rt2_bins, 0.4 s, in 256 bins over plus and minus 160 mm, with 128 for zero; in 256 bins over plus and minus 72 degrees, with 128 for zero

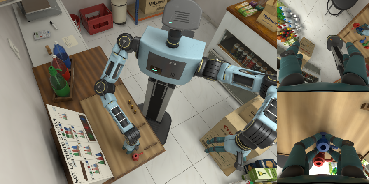R 476 -37 45, 0 0 -100, -89 45 0, 8, tips 20 -10 130, 19 14 131, -19 12 131, -19 -12 130. L 465 348 444, 0 0 -100, 0 -100 0, 112, tips 19 66 131, 19 -66 131, -19 -66 131, -19 66 131. Base. Camera 780 47 1165, -52 -14 -84, -35 94 7

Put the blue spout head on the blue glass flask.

0 130 103 148 128 128 132 255 128 128 128 128 128 128 128 128 128 128 128 128 128 128 128 128 128 128 0 128 128 128 128 128 128 128 128 128 128 128 128 128 128 128
